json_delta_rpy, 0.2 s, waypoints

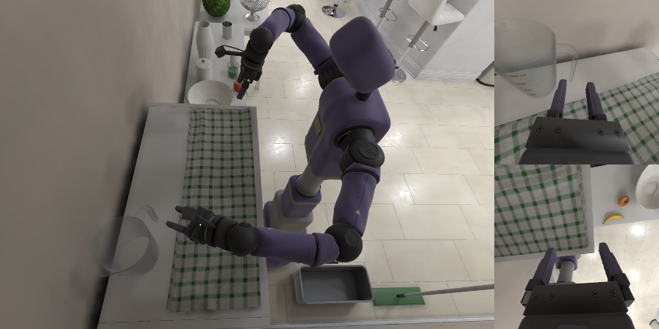R 346 -136 1450, 27 0 -96, -1 -100 -1, 68. L 504 310 1442, 86 -38 -34, -40 -91 0, 30. Camera 390 511 2027, -9 -51 -85, -100 3 8

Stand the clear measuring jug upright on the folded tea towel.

{"right": {"position": {"x": -9.2, "y": 0.5, "z": 3.9}, "rotation": {"roll": 0.1, "pitch": 0.8, "yaw": -0.1}}, "left": {"position": {"x": -0.9, "y": 0.2, "z": 0.0}, "rotation": {"roll": -0.2, "pitch": -0.1, "yaw": 0.0}}}
